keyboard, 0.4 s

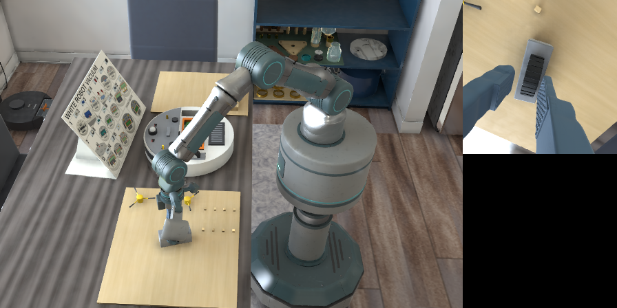R -151 1255 1050, 0 100 -1, 26 -1 -97, 33. Base. Camera 2103, 1 67 74, 100 -2 0

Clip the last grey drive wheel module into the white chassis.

> a1 f22 w2
